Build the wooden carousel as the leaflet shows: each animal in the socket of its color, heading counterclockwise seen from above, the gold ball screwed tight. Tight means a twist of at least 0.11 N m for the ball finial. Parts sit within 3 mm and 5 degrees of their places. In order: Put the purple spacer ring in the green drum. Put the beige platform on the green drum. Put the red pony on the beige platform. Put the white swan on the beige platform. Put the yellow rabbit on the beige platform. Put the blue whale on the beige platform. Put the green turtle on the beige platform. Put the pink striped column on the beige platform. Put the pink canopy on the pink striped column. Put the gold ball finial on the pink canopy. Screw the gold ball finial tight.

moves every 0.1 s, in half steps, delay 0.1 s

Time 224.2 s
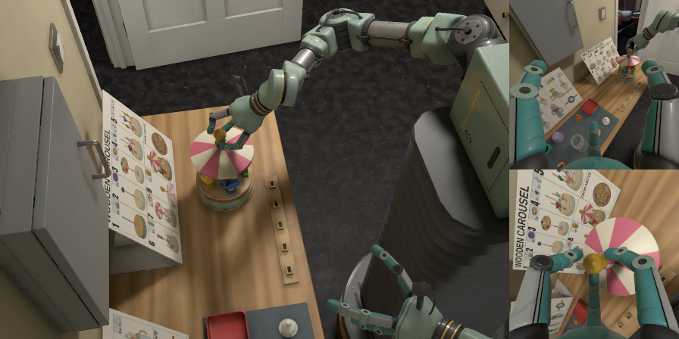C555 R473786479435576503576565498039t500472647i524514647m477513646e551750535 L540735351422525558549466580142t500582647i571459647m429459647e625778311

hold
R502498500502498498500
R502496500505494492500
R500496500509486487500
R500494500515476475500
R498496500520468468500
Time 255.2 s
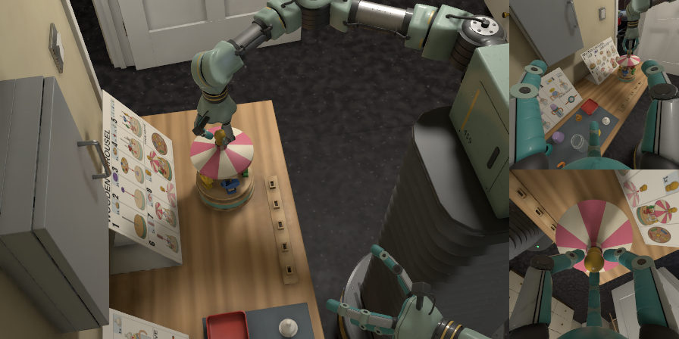C555 R473785479500600500437500578034t500475646i522513646m479513646e531713517 L540735351422525558549466580142t500582647i571459647m429459647e625778311

R502498502500370500500
R502496500500370500500
R502498500500370500500
R504498500500368500500
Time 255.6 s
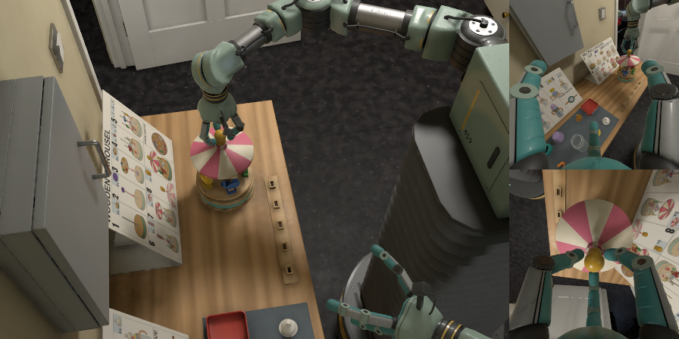C555 R473785479500600500401500510036t500474647i523513647m477513646e532717517 L540735351422525558549466580142t500582647i571459647m429459647e626778311

R502498502500368500500
R504498500500368500500
R502496500500370500500
R504498500500368500500
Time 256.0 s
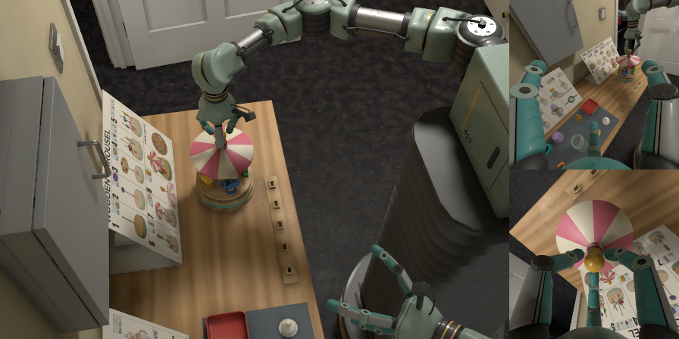C555 R473785479500600500423500437036t500474647i523513647m477513646e532721518 L540735351422525558549466580142t500582647i571459647m429459647e626778311

R502496500500368500500
R502498500500368500500
R502496500500370500500
R504498502500376500500t500499500
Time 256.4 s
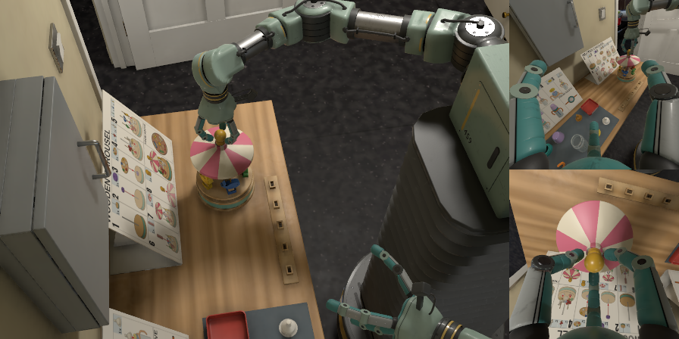C555 R473785479500600500490500400036t500474647i523513647m477513646e532725517 L540735351422525558549466580142t500582647i571459647m429459647e626778311

R504498502500412500500
hold
R502496500
R502496500500498500500
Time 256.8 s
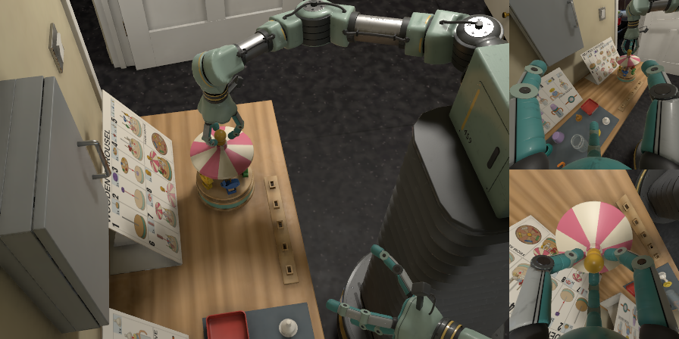C555 R473786479500600500546500411037t500473647i523513647m477513646e533727517 L540735351422525558549466580142t500582647i571459647m429459647e626778311

hold
hold
R502498500500502500500t500504500i496498500m503498500
Rt500505500i495497500m504498500
R502498500500506500500t500505500m504498500
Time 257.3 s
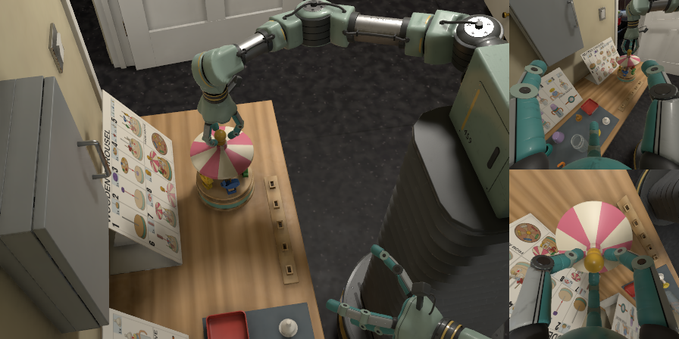C555 R473785479500600500547500412035t500474647i522513647m478512646e533727517 L540735351422525558549466580142t500582647i571459647m429459647e626778311

R502498500500514500500t500505500i495497500m504498500
R504498500500548500500t500503498i495497497m504498498
R504498500500586502500t500510496i486493493m512493494
R502498500500616502500t500516492i479489488m520488489
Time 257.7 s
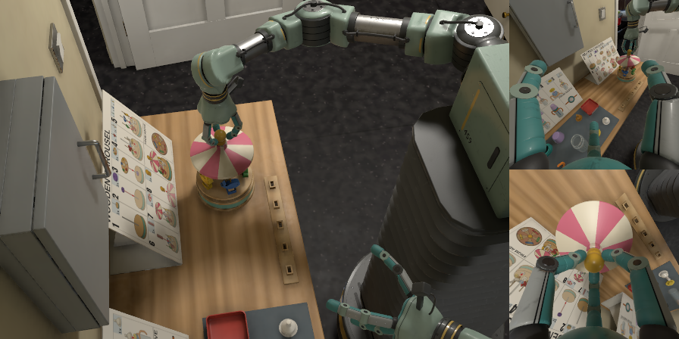C555 R473786479501600500538500407028t500478647i519510647m480511647e533727517 L540735351422525558549466580142t500582647i571459647m429459647e626778311

R502496500500628502500t500517492i478489488m521488488e492476495
R502496500500630500500
R502496500500630500500
R502496500500630500500
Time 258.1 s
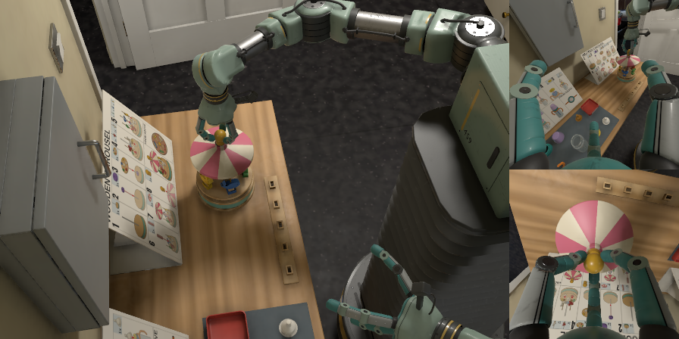C555 R473786479500600500468500405025t500479646i518509646m482511646e532723518 L540735351422525558549466580142t500582647i571459647m429459647e626779311

R502496500500630500500m520488488
R502496500500630500500
R504496502500630500500
R504496502500630500500
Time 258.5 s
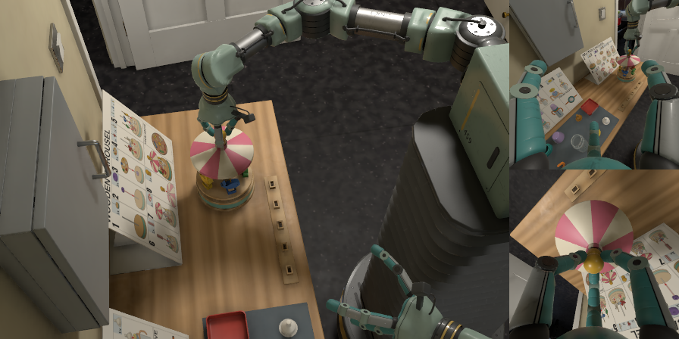C555 R473786479500600500411500455025t500479646i518509646m482510646e532720517 L540735351422525558549466580142t500582647i571459647m429459647e625778311

R504496502500630500500
R504496500500630500500
R504496500502628500500
R504496500502610500500e493476487
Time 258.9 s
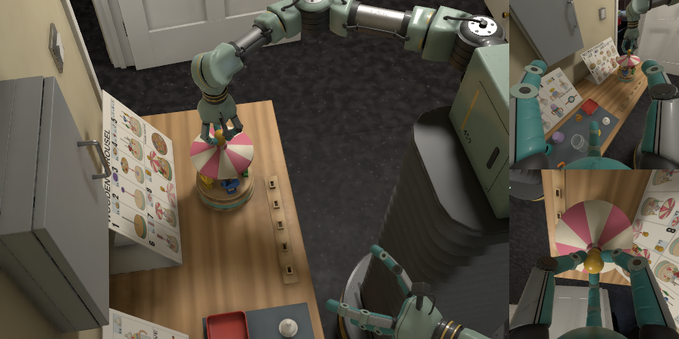C555 R473786479500600500405500531025t500479646i518509646m482511646e532717517 L540735351422525558549466580142t500582647i571459647m429459647e626778311

R504496500500588500500
R504496500500570500500i478491488m519487488
R504496500500562500500
R504496500500550500500
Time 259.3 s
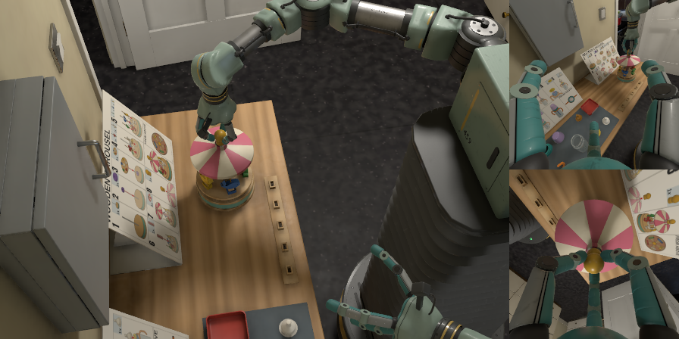C555 R473786479500600500438500578025t500480646i518509646m482511646e531713516 L540735351422525558549466580142t500582647i571459647m429459647e625779311

R504496500500536500500
R504496500500526500500
R504496500500522500500
R504496500500522500500
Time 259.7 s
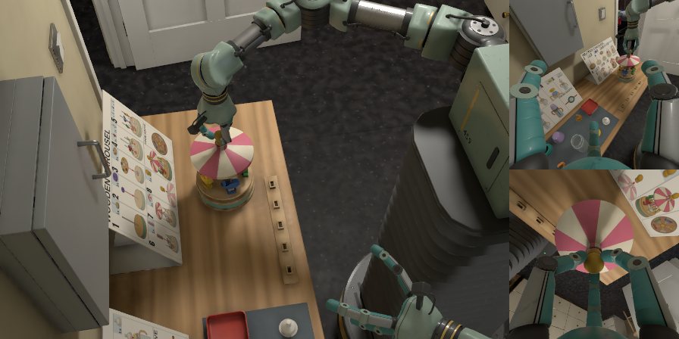C555 R473786479500600500459500591025t500480646i518509646m482511646e531712516 L540735351422525558549466580142t500582647i571459647m429459647e625779311

R504496500500494500500
R504496500500486500500i477492488m518486489
hold
hold
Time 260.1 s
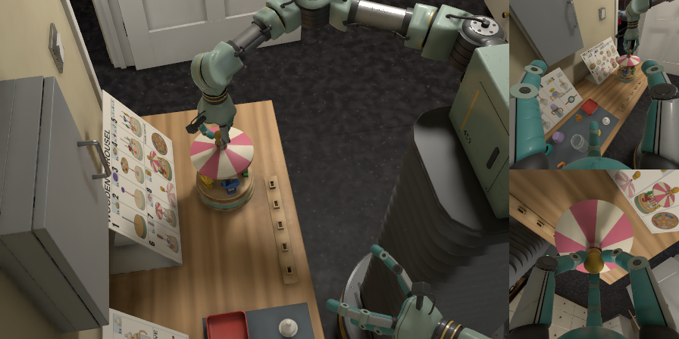C555 R473786479500600500461500592025t500480646i518510646m482511646e531712516 L540735351422525558549466580142t500582647i571459647m429459647e625779311

hold
R504498500500510500500
R504498500500518500500
R504498500500518500500
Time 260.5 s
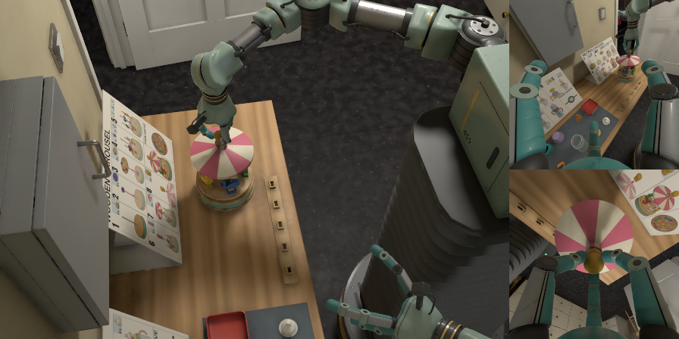C555 R472786479500600500461500592025t500480646i517510646m481510646e531712516 L540735351422525558549466580142t500582647i571459647m429459647e625779311

hold
hold
hold
R504498500500514500500
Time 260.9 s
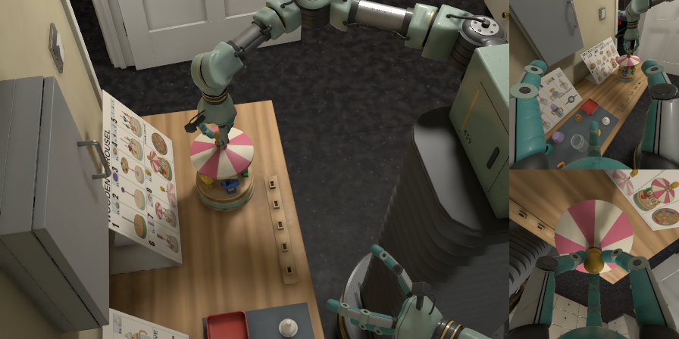C555 R473786479500600501468500595025t500480646i518510646m482511646e531711516 L540735351422525558549466580142t500582647i571459647m429459647e625779311

R504498500500528500500
R504498500500538500500
R504498500500538500500
R504498500500528500500
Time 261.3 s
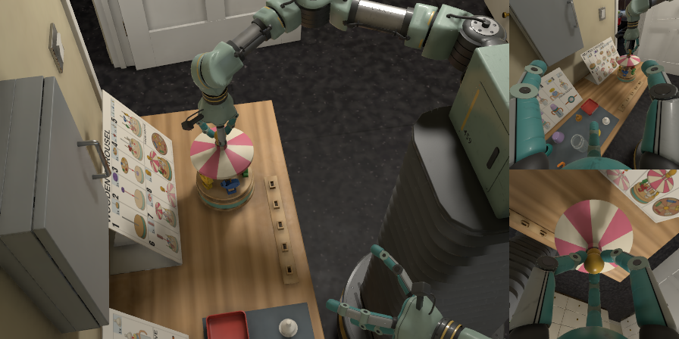C555 R473786479500600501482499598025t500480646i518509646m482511646e531711516 L540735351422525558549466580142t500582647i571459647m429459647e625779311

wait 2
Ri477493488m517485489
hold
R504496500500504500500
R504498500500516500500
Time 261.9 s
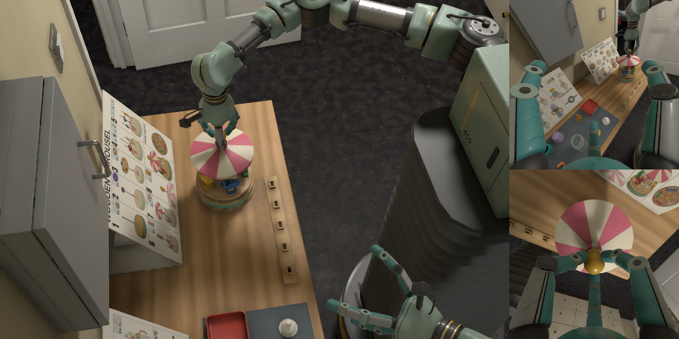C555 R473786479501600501491499600024t500480646i518510646m483511646e531710515 L540735351422525558549466580142t500582647i571459647m429459647e625779311

R504498500500528500500
R504498500500526500500
hold
Rm516484489
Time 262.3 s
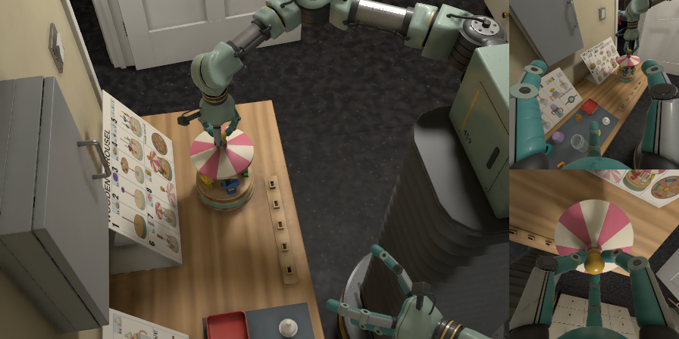C555 R473787479501600501503499600024t500480646i518510646m483511646e531710515 L540735351422525558549466580142t500582647i571459647m429459647e625779311

hold
R502496500500502500500
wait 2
Rt500511495i483493491m513489492
R504494500t500504499i494498498m505496498
R504492500t500499500i501500500m499500500
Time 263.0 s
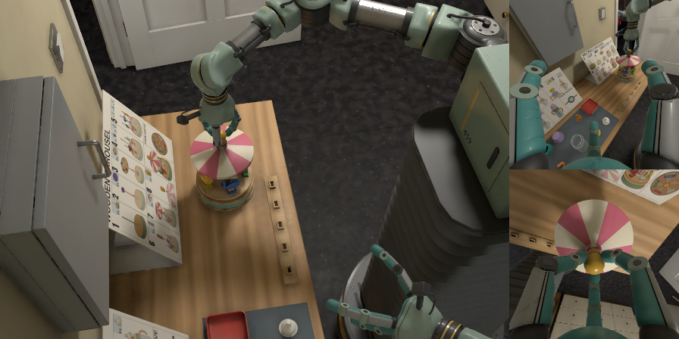C555 R473787479501600501505499600024t500480646i518510646m483511646e531710515 L540735351422525558549466580142t500582647i571459647m429459647e625779311

R504488502500500504500t500498500i501501500m498501500
R504476502501496512500t500497500i502502500m497501500
R506464503500490522500t500496500i502502500m497502500
R509454507500484532500t500487500i511507500m490506500
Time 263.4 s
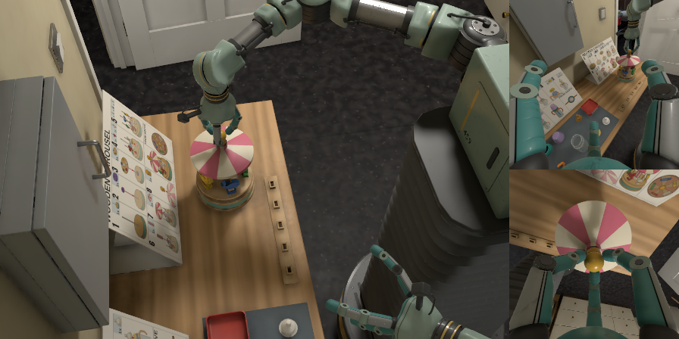C555 R473784479497600501504499600031t500477646i520511647m480512646e531709517 L540735351422525558549466580142t500582647i571459647m429459647e625779311

R512454517502482538500t500484500i514509500m486507500
R520462540504480541500m488506500
R525472561505480543500t500494500
R532482578507480543500
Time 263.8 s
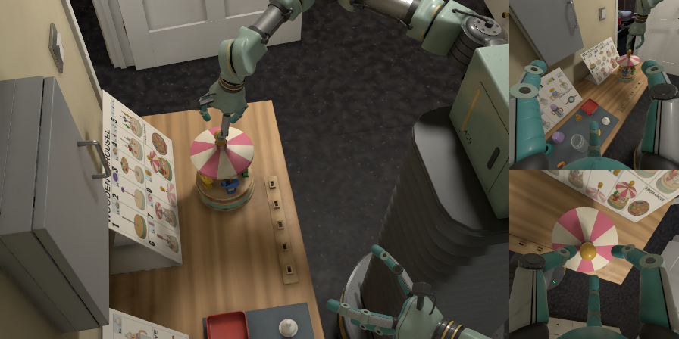C555 R474777483475597501493497600061t500461646i533519647m467519646e538704528 L540735351422525558549466580142t500582647i571459647m429459647e625779311

R535486582509480543500
R537490587509480541500
R535492584508480541500
R532492576506482537500
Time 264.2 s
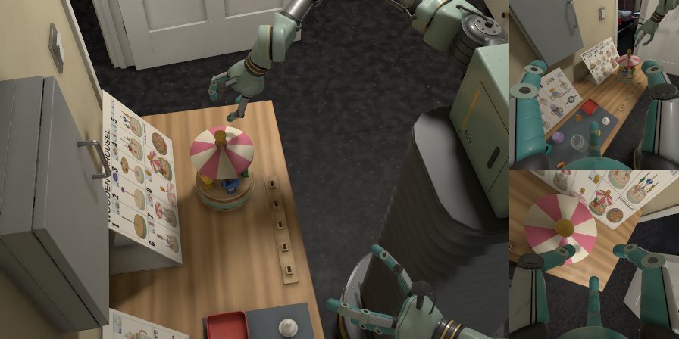C555 R479775498451587501483489598064t500460646i535520647m465520646e551707546 L540735351422525558549466580142t500582647i571459647m429459647e625779311

R527492563506486533500
R518494538
R510496517503496510500
hold
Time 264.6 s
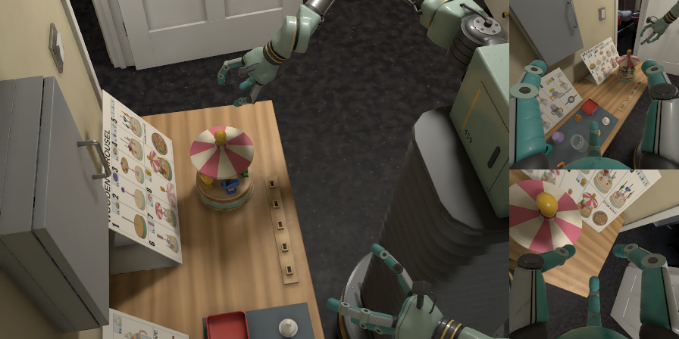C555 R483774508436577499478483596064t500460646i535520647m465520646e566712558 L540735351422525558549466580142t500582647i571459647m429459647e625779311

hold
hold
hold
hold
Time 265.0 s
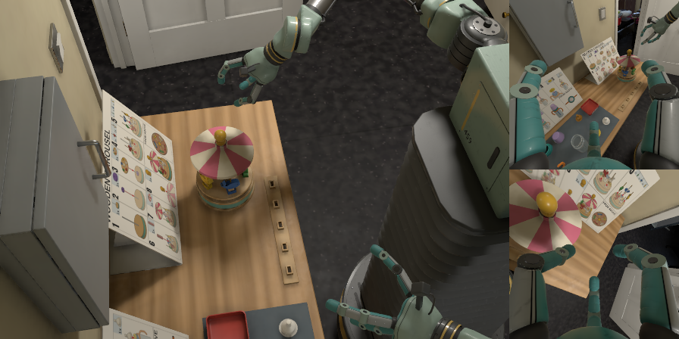C555 R482774507436577499478482596064t500460646i535520647m465520646e566712559 L540735351422525558549466580142t500582647i571459647m429459647e625779311

hold
hold
hold
hold
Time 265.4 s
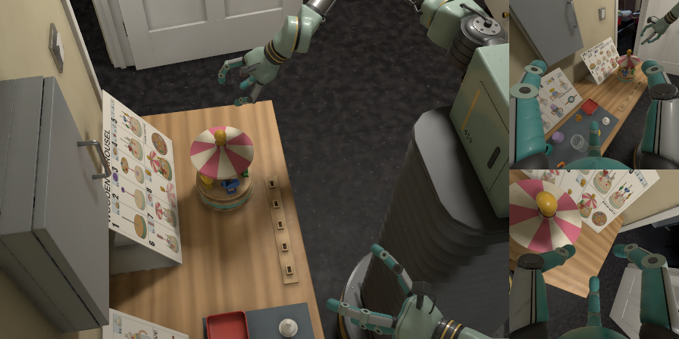C555 R483774508436577499478482596064t500460646i535520647m465520646e567712559 L540735351422525558549466580142t500582647i571459647m429459647e625779311

hold
hold
hold
hold
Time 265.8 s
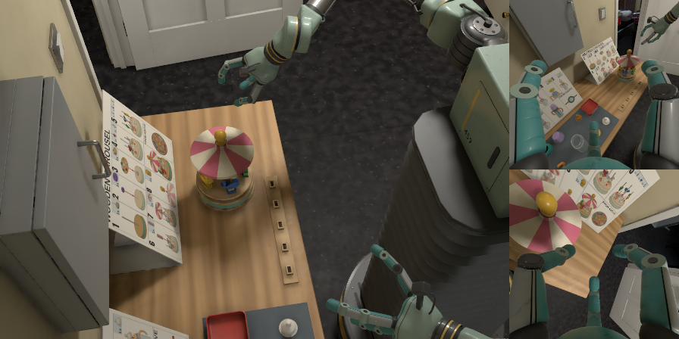C555 R483774508436577499478482596064t500460646i535520647m465520646e567712559 L540735351422525558549466580142t500582647i571459647m429459647e625779311

done
